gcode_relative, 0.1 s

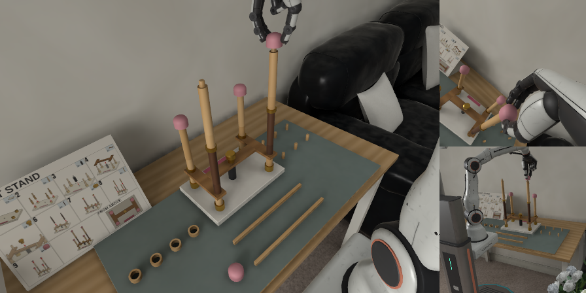R 556 -210 536, -1 0 -100, 99 14 -1, 36, tips 21 37 176, 34 94 178, 9 94 178, -15 61 79, -31 60 72. Base. Camera 84 351 781, 62 -45 -65, -65 -76 -9

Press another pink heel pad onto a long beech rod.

G91 G1 X0.2 Y0.3 Z-2.6 A0.0 B0.0 C0.0 S20.9
